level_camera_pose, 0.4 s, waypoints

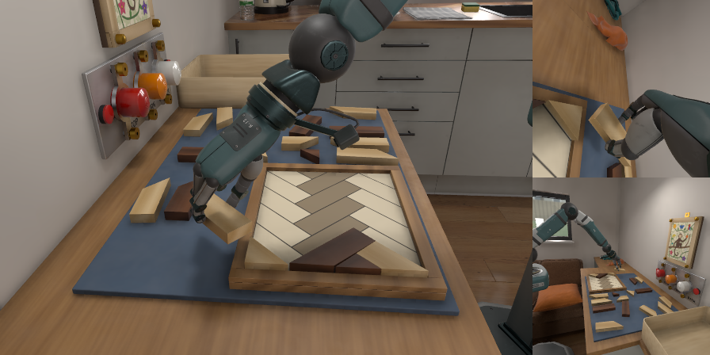R -73 291 454, -29 92 27, -74 -3 -68, 22, tips 15 20 124, 15 71 125, 6 44 64. Base. Camera 382, -1 48 88, 100 2 0
R482573363471592527426497432022t500500500i500500500m500500500 B500500500

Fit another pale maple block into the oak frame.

R501577365477595523423497436007t500507499i501493499
